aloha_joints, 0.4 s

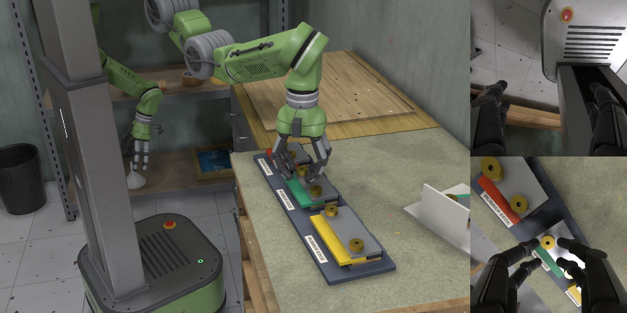R joints 85 19 32 61 121 146 87, 127 -702 925, 0 0 -100, 63 -77 0, 27, tips 18 -22 147, 18 21 147, -18 20 146, -18 -20 146. L joints -6 -20 -12 79 158 85 -110, 59 189 552, -42 0 -91, 0 -100 0, 126, tips 18 74 147, 18 -74 147, -18 -74 147, -18 74 147. Torso joints 748. Base. Camera -415 -1376 1465, 43 75 -50, 85 -53 -5
[-0.098, -0.346, -0.207, 1.376, 2.752, 1.491, -1.928, 1.00, 0.018, 0.074, 0.147, 0.018, -0.074, 0.147, -0.018, -0.074, 0.147, -0.018, 0.074, 0.147, 1.478, 0.339, 0.550, 1.064, 2.112, 2.557, 1.519, 0.22, 0.018, -0.022, 0.147, 0.018, 0.021, 0.147, -0.018, 0.020, 0.146, -0.018, -0.020, 0.146, 0.748, 0.000, 0.000, 0.000]

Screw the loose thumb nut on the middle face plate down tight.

[-0.097, -0.345, -0.208, 1.373, 2.753, 1.489, -1.928, 1.00, 0.018, 0.074, 0.147, 0.018, -0.074, 0.147, -0.018, -0.074, 0.147, -0.018, 0.074, 0.147, 1.451, 0.309, 0.675, 0.927, 2.194, 2.452, 0.715, 0.21, 0.018, -0.022, 0.147, 0.018, 0.021, 0.147, -0.018, 0.020, 0.146, -0.018, -0.021, 0.146, 0.748, 0.000, 0.000, 0.000]
